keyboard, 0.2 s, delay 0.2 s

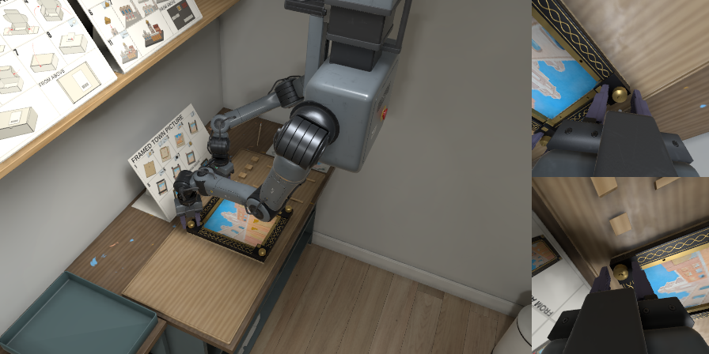R -154 1310 1381, 0 100 1, 79 1 -61, 41. L -258 1310 1165, 0 100 0, -96 0 -29, 42. Base. Camera 1370, 1 68 74, 100 -2 0

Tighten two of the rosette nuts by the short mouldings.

R> x40 L> x42
